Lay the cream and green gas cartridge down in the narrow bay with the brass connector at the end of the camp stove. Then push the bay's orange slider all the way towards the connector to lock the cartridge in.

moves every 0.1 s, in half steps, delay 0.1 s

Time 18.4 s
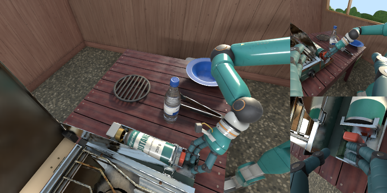C550 R529632288442573463502547588031t500475645i512523646m488524647e574598382 L558577224477514596596485525126t500575645i512426647m488426647e636610170

R486500505
R485500507
R484498505
R484498505i500503501
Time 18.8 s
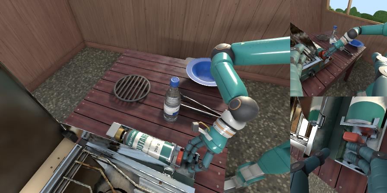C550 R526632289442573463502546589031t500475645i512523646m488524647e574597383 L558577224477514596596485525126t500575645i512426647m488426647e636610170

R485500507
R485500507
R485500507
R489500505500500500500i500501501
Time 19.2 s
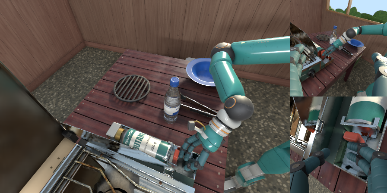C550 R524632290442573463502547588031t500475645i512524646m488524647e574597384 L558577224477514596596485525126t500575645i512426647m488426647e636610170

hold
hold
Ri500503501
hold
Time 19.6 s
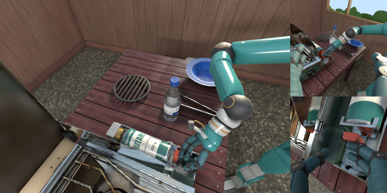C550 R524632290443573463503547588031t500475645i512523646m488524647e574596384 L559577224477514596596485525126t500575645i512426647m488426647e636610170

R490496503t500496500i500508501m500504500
R502482504t500488500i500518501m500513500
R518464506t500480500i500530500m500520500
R531442512t500480500i500535498m500521500
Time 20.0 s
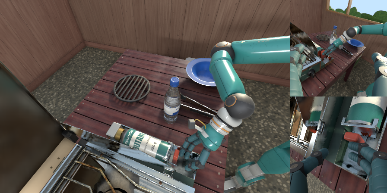C550 R525630290442573463503547588044t500469646i512530647m488530647e574596384 L558577224477514596596485525126t500575645i512426647m488426647e636610170

R537424517i500523498
R539418518i500504499
R534424518t500497500i500494501
R525442513i500492501e495456511
